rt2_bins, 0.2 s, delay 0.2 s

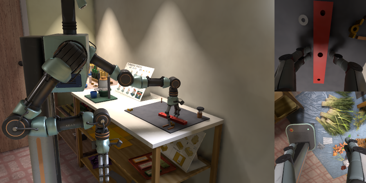R 185 -262 825, 0 -6 -100, 1 -100 6, 126, tips 0 -75 146, 12 74 147, -12 74 147. L 649 234 847, 0 0 -100, -84 -54 0, 48, tips 0 33 145, 12 -32 146, -12 -32 147. Base. Camera 183 -1168 1426, 16 95 -27, 99 -16 1

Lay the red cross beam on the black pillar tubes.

0 128 128 128 128 128 128 0 128 128 128 128 128 128 128 128 128 128 128 128 128 128 128 177 128 126 128 128 130 128 128 130 128 128 128 128
